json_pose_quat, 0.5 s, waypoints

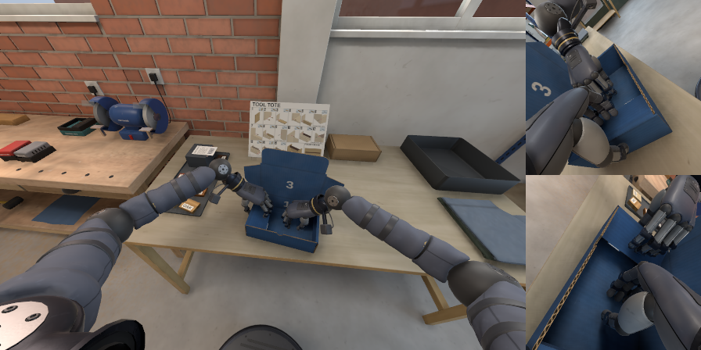R 501 -29 18, 1 0 -100, 13 99 0, 21, tips 15 29 124, 21 65 125, 4 66 125, -13 66 122, -28 68 109. L 505 114 58, 0 -10 -99, 3 99 -10, 46, tips 15 -17 124, 21 -77 125, 4 -79 125, -12 -76 122, -28 -78 109. Base. Head 11 43. Camera 129 16 617, 72 15 -68, 20 -98 0
{"right": {"position": [0.501, -0.029, 0.018], "rotation": [0.003, 0.065, 0.998, 0.000], "gripper": 0.021, "thumb": [0.015, 0.029, 0.124], "index": [0.021, 0.065, 0.125], "middle": [0.004, 0.066, 0.125], "ring": [-0.013, 0.066, 0.122], "little": [-0.028, 0.068, 0.109]}, "left": {"position": [0.505, 0.114, 0.058], "rotation": [0.001, 0.016, 0.998, -0.052], "gripper": 0.046, "thumb": [0.015, -0.017, 0.124], "index": [0.021, -0.077, 0.125], "middle": [0.004, -0.079, 0.125], "ring": [-0.012, -0.076, 0.122], "little": [-0.028, -0.078, 0.109]}, "base": [0.000, 0.000, 0.000], "head": [0.200, 0.751]}

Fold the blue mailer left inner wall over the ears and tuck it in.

{"right": {"position": [0.501, -0.030, 0.010], "rotation": [0.001, 0.065, 0.998, -0.001], "gripper": 0.025, "thumb": [0.016, 0.027, 0.125], "index": [0.021, 0.068, 0.126], "ring": [-0.013, 0.066, 0.121], "little": [-0.027, 0.068, 0.109]}, "left": {"position": [0.506, 0.119, 0.041], "rotation": [0.002, 0.016, 0.999, 0.037], "gripper": 0.033, "thumb": [0.015, -0.025, 0.124], "index": [0.021, -0.072, 0.125], "middle": [0.004, -0.074, 0.125], "ring": [-0.013, -0.071, 0.121], "little": [-0.028, -0.073, 0.109]}}
